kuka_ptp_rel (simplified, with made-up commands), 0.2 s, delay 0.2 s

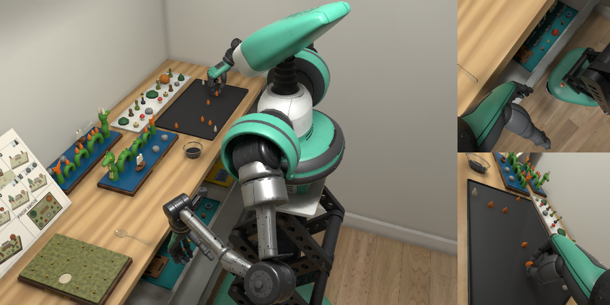R joints 33 79 -39 64 126 -62 -78, 451 -547 39, 4 4 -100, 72 69 6, 3, tips 15 33 125, 16 58 126, 6 44 68, -10 41 60, -22 40 55. L joints -34 45 9 140 45 -95 13, 181 268 -28, -61 10 -78, -74 26 61, 96, tips 15 12 123, 21 -106 124, 4 -106 125, -13 -107 122, -28 -104 102. Torso joints 290. Base. Camera -190 1032 1035, 27 -74 -62, -94 -35 1

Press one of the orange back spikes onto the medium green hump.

R: PTP_REL {A1 0.47, A2 1.21, A3 0.15, A4 8.21, A5 -3.03, A6 3.43, A7 7.82}
R: GRIP(0.0)
L: PTP_REL {A1 0.06, A2 0.01, A3 -0.07, A4 0.01, A5 -0.02, A6 -0.04, A7 0.05}
